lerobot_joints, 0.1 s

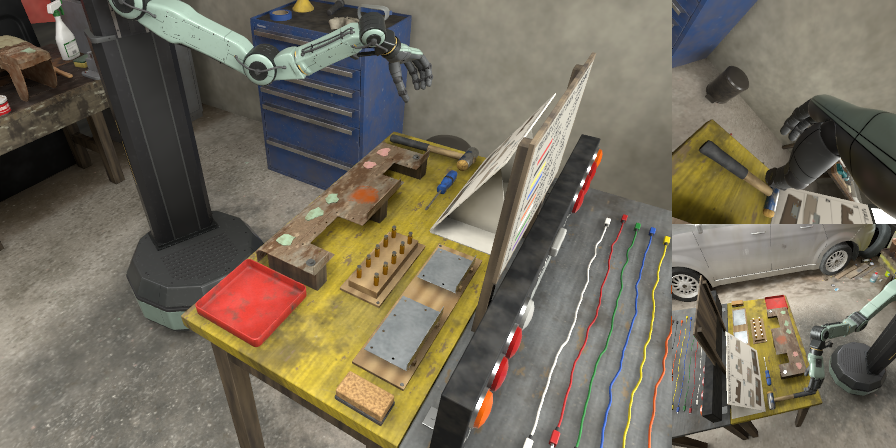R joints -45 58 58 30 -80 -69, 580 640 1000, 32 21 -92, -38 92 8, 66, tips 20 13 149, 27 98 150, 5 98 150, -16 100 145. Torso joints 556. Base. Camera 1639 -347 1628, -65 43 -63, 56 83 -1
{"j1.pos": -44.6, "j2.pos": 58.5, "j3.pos": 58.0, "j4.pos": 30.4, "j5.pos": -80.4, "j6.pos": -69.4, "grip.pos": 57, "thumb_x.pos": 19.7, "thumb_y.pos": 13.3, "thumb_z.pos": 149.0, "index_x.pos": 27.0, "index_y.pos": 98.5, "index_z.pos": 150.0, "middle_x.pos": 5.4, "middle_y.pos": 98.5, "middle_z.pos": 149.8, "ring_x.pos": -15.9, "ring_y.pos": 99.7, "ring_z.pos": 145.3, "t1.pos": 556.3, "forward.pos": 0.0, "left.pos": 0.0, "turn_left.pos": 0.0}

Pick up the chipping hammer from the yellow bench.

{"j1.pos": -44.6, "j2.pos": 58.9, "j3.pos": 58.1, "j4.pos": 30.4, "j5.pos": -80.9, "j6.pos": -69.2, "grip.pos": 57, "thumb_x.pos": 19.8, "thumb_y.pos": 13.0, "thumb_z.pos": 148.9, "index_x.pos": 27.0, "index_y.pos": 98.3, "index_z.pos": 150.0, "middle_x.pos": 5.4, "middle_y.pos": 98.3, "middle_z.pos": 149.8, "ring_x.pos": -15.9, "ring_y.pos": 99.9, "ring_z.pos": 145.3, "t1.pos": 528.5, "forward.pos": 0.0, "left.pos": 0.0, "turn_left.pos": 0.0}
